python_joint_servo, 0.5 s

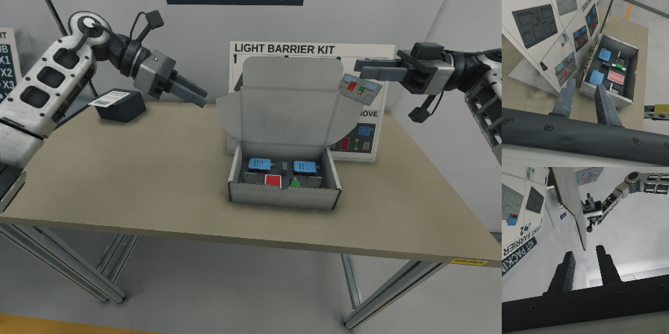R joints 71 23 -30 42 -52 93 106, 585 -127 260, -7 100 0, -100 -7 0, 32. L joints 63 45 -34 79 -76 84 -48, 551 203 193, 23 -79 -57, -96 -28 0, 30. Torso joints 364. Base. Head 10 42. Camera 122 14 394, 73 13 -67, 17 -98 0
right.servo_j([1.245, 0.398, -0.530, 0.726, -0.899, 1.621, 1.853])
right.gripper.move(0.032)
left.servo_j([1.092, 0.778, -0.585, 1.373, -1.320, 1.462, -0.833])
left.gripper.move(0.030)
torso.move(0.364)
base.move(0.000, 0.000, 0.000)
head.move(0.174, 0.733)

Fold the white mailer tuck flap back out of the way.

right.servo_j([1.218, 0.351, -0.551, 0.809, -0.913, 1.525, 1.875])
right.gripper.move(0.000)
left.servo_j([1.092, 0.778, -0.584, 1.372, -1.319, 1.463, -0.833])
